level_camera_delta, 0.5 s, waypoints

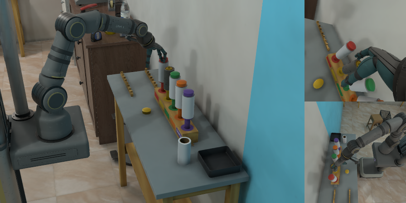R 6 733 1635, 0 100 0, 74 0 67, 80, tips 13 -7 104, 17 85 105, 4 86 105. Base. Camera 979, 0 50 87, 100 1 0

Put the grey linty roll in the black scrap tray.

R564506509500508499501t500500500i500500500m500501500 B500500500
